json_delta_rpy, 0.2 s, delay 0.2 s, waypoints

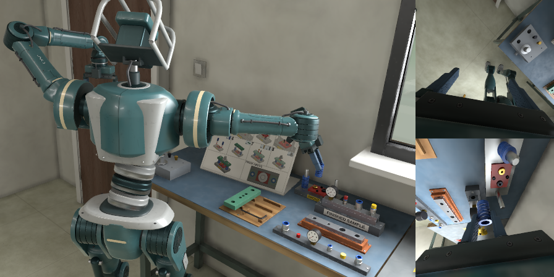R 337 -637 967, -19 -47 -86, 94 -35 -1, 27. L 365 268 1161, 0 0 -100, 0 -100 0, 110. Base. Camera -1138 -439 1597, 92 16 -36, 18 -98 5

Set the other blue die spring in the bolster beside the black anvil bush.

{"right": {"position": {"x": 17.9, "y": -46.6, "z": 13.5}, "rotation": {"roll": -0.5, "pitch": -0.3, "yaw": -2.4}, "grip": 0.00}, "left": {"position": {"x": -0.1, "y": 0.4, "z": 0.5}}, "base": {"forward": -0.4, "left": -0.6, "turn_left": 0.0}}
